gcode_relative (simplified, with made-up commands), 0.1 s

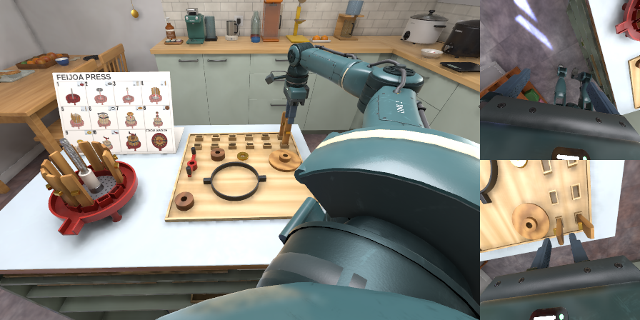R 372 -685 141, 0 0 -100, 67 -74 0, 35. L 413 225 341, 0 0 -100, 0 -100 0, 110. Base. Head -50 41. Camera 84 -64 511, 49 -58 -66, -76 -65 0

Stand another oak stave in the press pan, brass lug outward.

T1 G91 G1 X0.8 Y0.3 Z-10.4
